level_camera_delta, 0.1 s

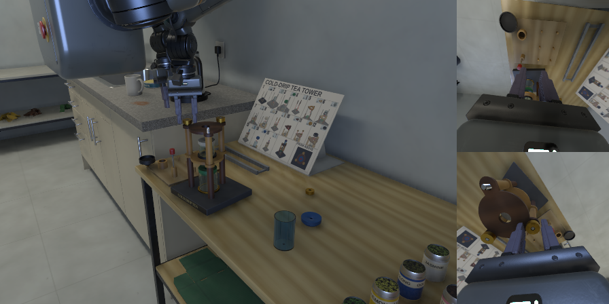R -129 302 1007, 0 100 0, -99 0 -10, 34. L -202 306 1200, 8 98 -15, 88 0 47, 28. Base. Camera 1312, -1 38 93, 100 2 0

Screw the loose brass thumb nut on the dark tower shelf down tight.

R500500500500477500500 L500500500 B500500500
